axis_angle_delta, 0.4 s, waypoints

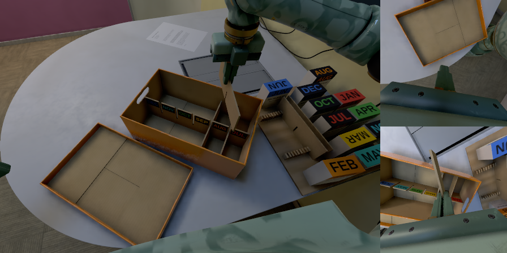R 502 -191 216, 0 0 -100, -12 -99 0, 3. L 339 325 224, -8 -24 -97, -95 -27 14, 0. Base. Head -11 57. Camera 161 -14 544, 53 -11 -84, -20 -98 0

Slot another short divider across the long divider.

right position: 5.3 14.4 -0.3; rotation: 0.02 -0.07 -1.00 8.0; gripper: 0.0
left position: 0.0 0.0 0.0; rotation: -0.97 -0.21 0.13 0.1
